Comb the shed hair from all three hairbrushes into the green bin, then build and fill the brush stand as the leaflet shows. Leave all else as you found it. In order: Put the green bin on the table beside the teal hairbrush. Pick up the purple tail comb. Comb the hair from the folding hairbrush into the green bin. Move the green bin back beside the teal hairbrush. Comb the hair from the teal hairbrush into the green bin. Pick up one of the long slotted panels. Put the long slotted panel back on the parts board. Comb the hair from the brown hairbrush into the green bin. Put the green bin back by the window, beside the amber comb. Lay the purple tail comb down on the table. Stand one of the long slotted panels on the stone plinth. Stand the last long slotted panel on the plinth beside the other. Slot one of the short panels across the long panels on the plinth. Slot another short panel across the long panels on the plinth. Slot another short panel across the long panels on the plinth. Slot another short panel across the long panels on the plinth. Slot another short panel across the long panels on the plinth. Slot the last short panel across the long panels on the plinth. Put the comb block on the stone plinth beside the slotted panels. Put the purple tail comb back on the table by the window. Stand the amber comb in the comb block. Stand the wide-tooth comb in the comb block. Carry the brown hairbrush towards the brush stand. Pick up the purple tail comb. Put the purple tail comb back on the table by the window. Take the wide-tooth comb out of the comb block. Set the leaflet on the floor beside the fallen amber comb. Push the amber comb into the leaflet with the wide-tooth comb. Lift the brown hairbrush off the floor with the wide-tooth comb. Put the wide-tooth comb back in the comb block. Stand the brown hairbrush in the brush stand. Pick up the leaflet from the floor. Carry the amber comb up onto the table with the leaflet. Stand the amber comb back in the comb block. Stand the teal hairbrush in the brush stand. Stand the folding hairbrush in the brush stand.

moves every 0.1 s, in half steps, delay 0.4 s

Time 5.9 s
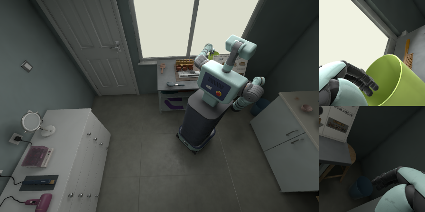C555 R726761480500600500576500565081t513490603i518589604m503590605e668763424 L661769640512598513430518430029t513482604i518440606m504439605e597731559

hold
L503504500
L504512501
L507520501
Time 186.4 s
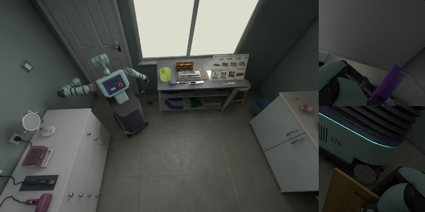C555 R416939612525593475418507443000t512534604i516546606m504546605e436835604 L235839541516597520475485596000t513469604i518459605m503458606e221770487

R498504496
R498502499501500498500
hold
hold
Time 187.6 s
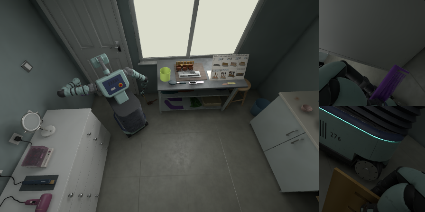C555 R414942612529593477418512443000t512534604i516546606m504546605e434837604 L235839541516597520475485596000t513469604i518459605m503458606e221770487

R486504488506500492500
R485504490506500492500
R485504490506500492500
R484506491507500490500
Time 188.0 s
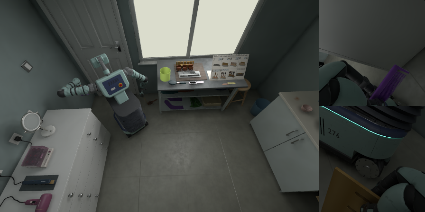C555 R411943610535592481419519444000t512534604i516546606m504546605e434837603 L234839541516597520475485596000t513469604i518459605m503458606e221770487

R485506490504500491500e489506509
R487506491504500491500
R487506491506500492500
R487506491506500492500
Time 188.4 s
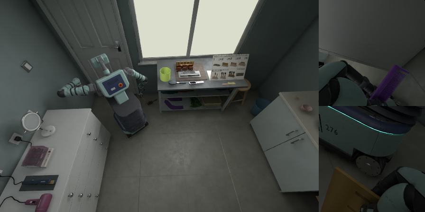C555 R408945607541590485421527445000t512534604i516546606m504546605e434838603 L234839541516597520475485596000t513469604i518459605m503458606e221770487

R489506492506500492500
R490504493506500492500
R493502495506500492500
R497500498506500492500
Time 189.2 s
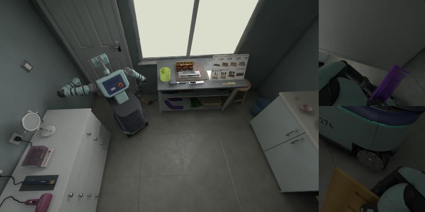C555 R403947605553584492426542448000t512534604i516546606m504546605e431840603 L234839541516597520475485596000t513469604i518459605m503458606e221770487

R501500498506500492500
R501500498503500492500
R501498498502500494500
R500498500
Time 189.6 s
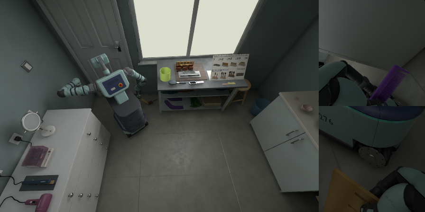C555 R403947605559581496429549450000t512534604i516546605m504546605e430841603 L234839541516597520475485596000t513469604i518459605m503458606e221770487

hold
hold
R500498500501500498500
R500498500502500497500
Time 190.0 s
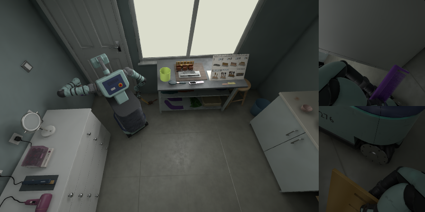C555 R403947604563578498431554451000t512533604i516546605m504546605e429841603 L234839541516597520475485596000t513469604i518459605m503458606e221770487

R500500500503500495500
R498500499505500493500
R500498497506500492500
R501498498506500492500
R500498500506500492500
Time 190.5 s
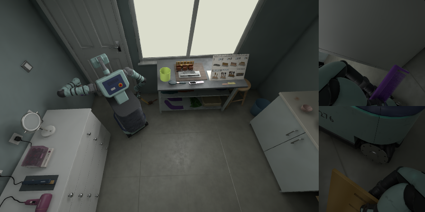C555 R403948604564577499432555452000t512533604i516546605m504546605e428842603 L234839541516597520475485596000t513469604i518459605m503458606e221770487

R498500499506500492500 Lt502487495m501505497
R500500497507500490500
R501498498507500490500
R500498500506500492500
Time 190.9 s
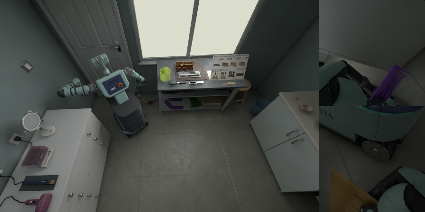C555 R403948604567574501435560453000t512533604i516545605m504546605e427843602 L234839541516597520475485596000t513469604i518459605m503458606e221770487

R500498500505500493500
R498498499503500495500
R498498499502500497500
hold
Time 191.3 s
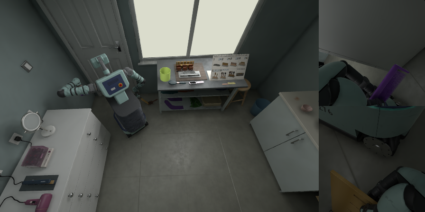C555 R403948604572569504439567457000t512533604i516545605m504546605e425844602 L234839541516597520475485596000t513469604i518459605m504458605e221770487

hold
hold
R500494500
R502490501498500503500
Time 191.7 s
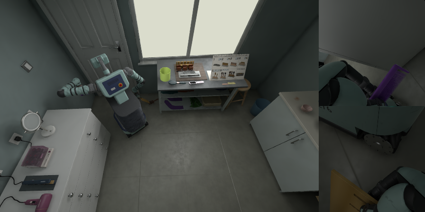C555 R403948604575566506442570459000t512533604i516545605m504546605e424845601 L234839541516597520475485596000t513469604i518459605m504458605e221770487

R504486501494502508500
R506480502492502511500
R514478508490502515500
R521476512489502519500
R528476515487502522500
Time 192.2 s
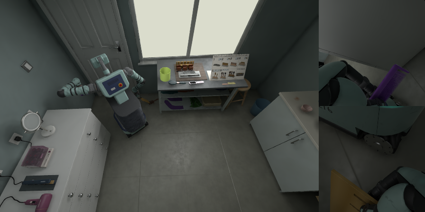C555 R403947604574567506441569458000t512533604i516545605m504546605e425844601 L234839541516597520475485596000t513469604i518459605m504458605e221770487

R535478520487502522500
R538478522487502522500
R537478521487502522500
R533480519488502521500
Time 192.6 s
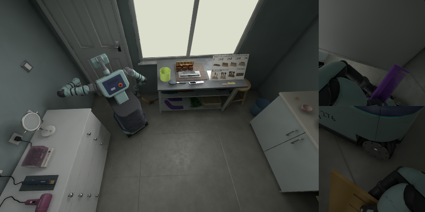C555 R405943606566575500433559454000t512533604i516545605m504546605e432839604 L234839541516597520475485596000t513469604i518459605m504458605e221770487

R530484516489502519500
R522486513492500514500
R513490509496500509500
R508494503
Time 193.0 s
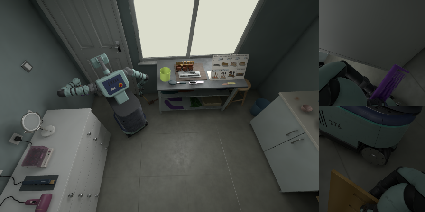C555 R413939610552585491424542450000t512533604i516545605m504545605e439832606 L235839541516597520475485596000t513469604i518459605m504458605e221770487

hold
R501498498500500500500
hold
R500496500
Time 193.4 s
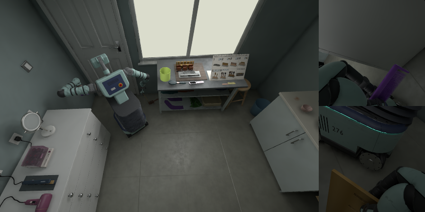C555 R417937613542589485420530449000t512533604i516545605m504545605e442829607 L235839541516597520475485596000t513469604i518459605m504458605e221770487

hold
R500500500
R501504498498500499500
R498506499
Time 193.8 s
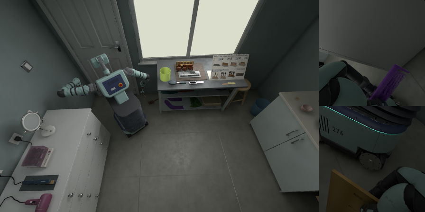C555 R417937613542589485419529449000t512533604i516545605m504545605e442829606 L235839541516597520475485596000t513469604i518459605m504458605e221770487

R498508499498498499500
R498510499
R500512500500498497500
R502512501
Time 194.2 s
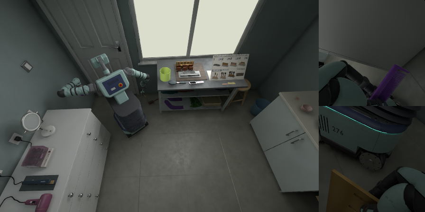C555 R417937613542589484419529448000t512533604i516545605m504545605e441830607 L235839541516597520475485596000t513469604i518459605m504458605e221770487

R500510500
R502508501
R502508501
R500506500
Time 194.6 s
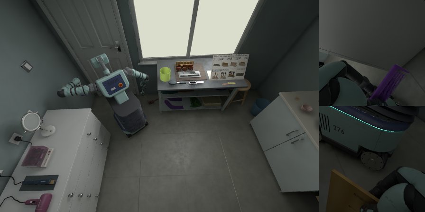C555 R417940613544589484420530447000t512533604i516545605m504545605e438832607 L235839541516597520475485596000t513469604i518459605m504458605e221770487

R500502500
hold
hold
R500500497501500498500
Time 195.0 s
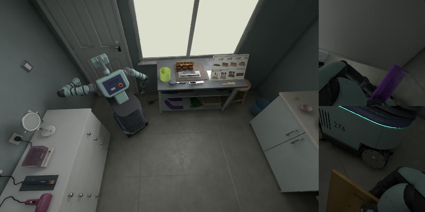C555 R418943613544588484421530447000t512533604i516545605m504545605e436835606 L235839541516597520475485596000t513469604i518459605m504458605e221770487

R496500495502500497500
R493502490505500493500
R488504486506500492500
R486506485507500490500
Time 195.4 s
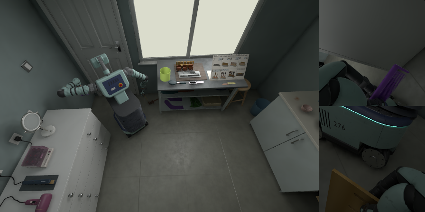C555 R417943613544588484421530447000t512533604i516545605m504545605e435835606 L235839541516597520475485596000t513469604i518459605m504458605e221770487

R484508484509498487500
R486508485509498487500
R486506488508498486500
R486506488508498486500
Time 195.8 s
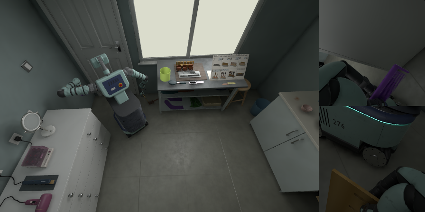C555 R416944611548587487422535448000t512533604i516545605m504545605e435835606 L234839541516597520475485596000t513469604i518459605m504458605e221770487

R485508490508498486500
R487508491508498486500
R487506491508496486500
R485506490508496486500
